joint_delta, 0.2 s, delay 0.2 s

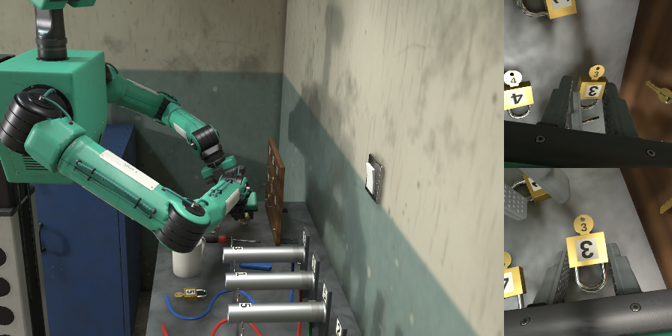R joints 60 15 -89 89 60 -41 -13, 559 156 867, 17 65 -74, 98 -7 17, 39. L joints 46 53 -69 124 -141 75 -26, 524 209 910, 45 -11 -89, 89 -6 45, 33. Torso joints 710. Base. Camera 523 -1419 1622, 3 94 -35, 100 -2 4

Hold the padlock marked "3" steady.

R430552523588246571533490 L503481498492495509504500 B500500500
